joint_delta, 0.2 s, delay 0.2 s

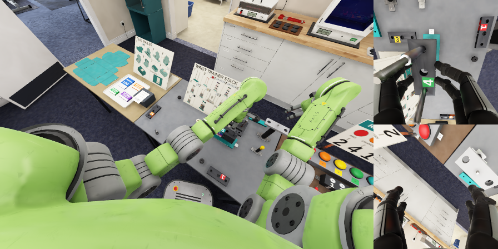R joints 28 -1 81 37 140 103 14, 585 -508 280, 39 -37 -84, -16 88 -45, 126, tips 18 -74 147, 18 74 147, -18 74 147, -18 -74 147. L joints -42 18 65 27 53 -139 69, 475 -158 221, 2 -1 -100, -90 44 -2, 43, tips 19 4 145, 18 -55 147, -18 -55 146, -18 4 146. Torso joints 726. Base. Camera 100 10 796, 49 10 -87, 19 -98 0

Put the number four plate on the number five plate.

R500498501501500500500500t500500500i500500500m500500500r500500500 L499471395560408636411485t500476485i500548492m500549491r500465475 B500500500
